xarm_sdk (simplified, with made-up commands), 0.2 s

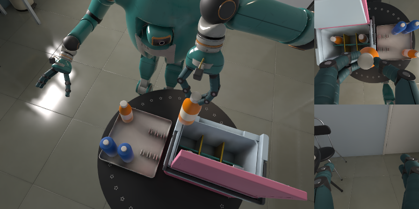R 467 -387 871, 94 -1 -35, -1 -100 -1, 126, tips 0 -75 146, 12 74 147, -12 74 147. L 473 226 1173, 32 9 -94, -12 -98 -13, 21, tips 0 20 145, 12 -19 147, -12 -19 147. Base. Camera 754 187 1619, -44 -11 -89, -31 95 3
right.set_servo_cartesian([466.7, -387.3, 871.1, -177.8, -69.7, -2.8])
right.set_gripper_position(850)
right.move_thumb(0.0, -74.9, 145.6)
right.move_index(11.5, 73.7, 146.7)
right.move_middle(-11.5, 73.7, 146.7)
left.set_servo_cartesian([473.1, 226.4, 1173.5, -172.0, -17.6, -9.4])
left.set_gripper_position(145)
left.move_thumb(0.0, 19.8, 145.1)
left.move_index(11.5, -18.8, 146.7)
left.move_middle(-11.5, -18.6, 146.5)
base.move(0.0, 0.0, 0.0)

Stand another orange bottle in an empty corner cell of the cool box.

right.set_servo_cartesian([466.3, -387.4, 870.2, -177.8, -69.6, -2.8])
right.move_index(11.5, 73.6, 146.8)
right.move_middle(-11.5, 73.6, 146.8)
left.set_servo_cartesian([478.6, 292.3, 1172.5, -171.6, -17.9, -5.0])
left.set_gripper_position(44)
left.move_thumb(0.0, -1.0, 136.1)
left.move_index(11.5, -2.3, 140.8)
left.move_middle(-11.5, -2.9, 140.6)
base.move(-0.1, 0.0, 0.0)
